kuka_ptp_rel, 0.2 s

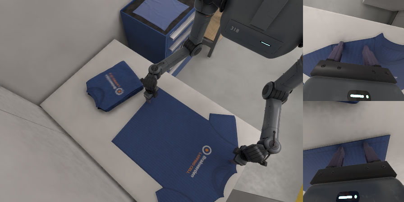R joints -3 -1 17 92 -35 -90 -72, 397 -311 18, 0 0 -100, -100 0 0, 60. L joints -2 0 20 92 -48 -89 -62, 392 316 18, 0 0 -100, 100 0 0, 60. Torso joints 558. Base. Camera 731 19 1029, -28 -29 -91, -63 78 -5

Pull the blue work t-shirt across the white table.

R: PTP_REL {A1 -0.01, A2 0.34, A3 -0.33, A4 -0.52, A5 0.16, A6 0.54, A7 0.18}
L: PTP_REL {A1 -0.02, A2 0.17, A3 -0.18, A4 -0.18, A5 0.09, A6 0.22, A7 0.09}
